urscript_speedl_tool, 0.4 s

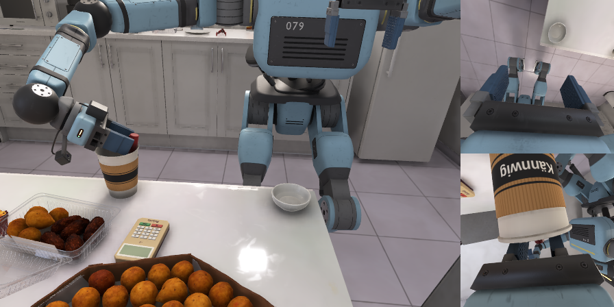R -215 286 608, 83 52 22, -26 -1 97, 36. L 232 67 589, 0 100 0, -100 0 5, 94. Camera 411, 1 45 89, 100 -3 0

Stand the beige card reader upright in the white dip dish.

speedl(in_tool([-0.025, 0.000, -0.068, 0.00, 0.00, 0.00]), a=5) # right
rq_move(157) # right
speedl(in_tool([0.000, 0.000, 0.000, 0.00, 0.00, 0.00]), a=5) # left
rq_move(0) # left
